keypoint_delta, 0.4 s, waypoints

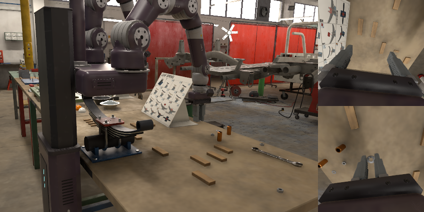R 185 306 1215, 1 100 0, -85 1 -53, 21. L -116 160 1502, 0 100 0, -85 0 -52, 94. Base. Camera 425, 0 20 98, 100 -2 0

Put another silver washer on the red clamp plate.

R346441494493501497501500501 L500500500 B499500500
